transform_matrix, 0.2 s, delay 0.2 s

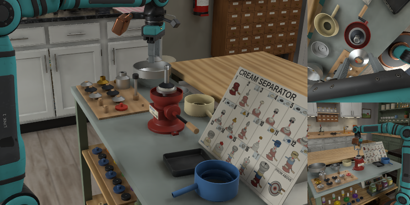R 586 258 270, -1 0 -100, -53 -85 0, 57. Base. Camera 255 -1056 646, 22 90 -38, 97 -24 0
matrix: 0.849 -0.529 -0.007 0.586 -0.529 -0.849 0.003 0.258 -0.007 0.001 -1.000 0.270; gripper: 0.057
base: 0.000 0.000 0.000

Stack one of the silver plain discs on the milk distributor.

matrix: 0.848 -0.530 -0.001 0.626 -0.530 -0.848 -0.003 0.227 0.001 0.003 -1.000 0.261; gripper: 0.047
